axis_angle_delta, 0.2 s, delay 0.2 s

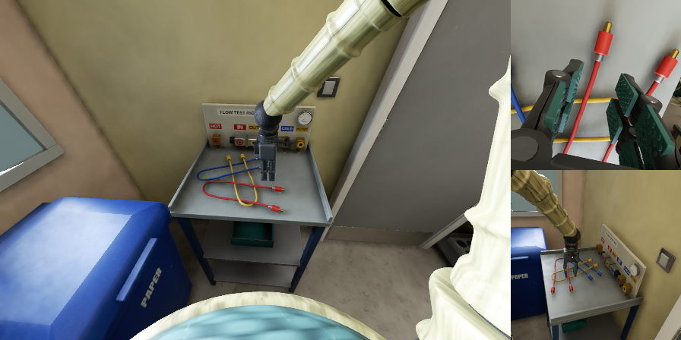R 627 -93 97, -2 -5 -100, -98 22 1, 38. Base. Head -4 40. Camera 135 -6 533, 76 -5 -65, -7 -100 0

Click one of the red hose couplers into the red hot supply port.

position: 0.0 0.0 -3.4; rotation: 0.94 -0.29 0.20 2.5
base: 0.0 0.0 0.0
head: 0.2 -0.1
